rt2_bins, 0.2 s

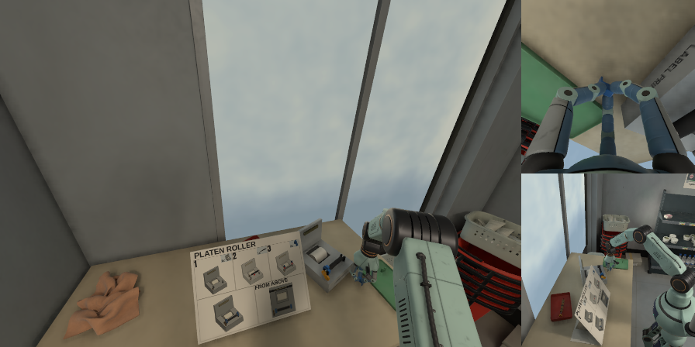R 479 -371 877, 0 0 -100, 93 37 0, 9, tips 0 -12 145, 11 6 146, -12 6 146. Base. Camera 58 187 1609, 89 -23 -39, -25 -97 0

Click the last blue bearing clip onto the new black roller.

0 129 128 141 128 128 128 255 128 128 128 128 128 128 128 128 128 128 128 128
